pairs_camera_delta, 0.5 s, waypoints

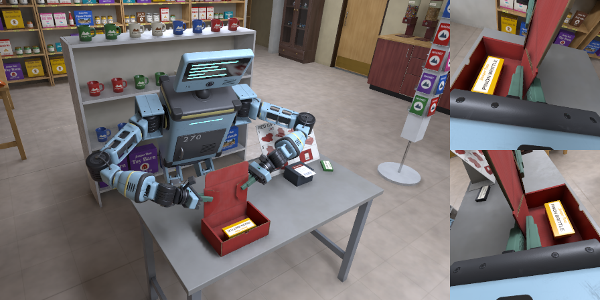R -67 200 1337, 75 16 64, 53 43 -73, 7. L 77 159 1420, -78 58 -24, -54 -42 73, 8. Base. Camera 1014, 4 -87 -49

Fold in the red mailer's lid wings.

R: position x=-22 y=+17 z=-35 rotation rx=-0.3 ry=-0.3 rz=+0.3 grip=+56 | L: position x=-4 y=-1 z=+1 rotation rx=+0.1 ry=+1.2 rz=+0.8 grip=-8 | base forward=+0 left=+0 turn_left=+0.0
